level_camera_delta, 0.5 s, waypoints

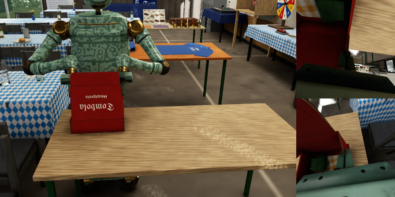R -428 598 1413, 11 72 -68, -98 -2 -18, 2. L -145 597 1438, 1 73 -69, 100 -3 -2, 2. Base. Camera 1582, 0 40 92, 100 0 0

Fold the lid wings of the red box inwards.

R505543542456521487498 L489545539455480506498 B500500500
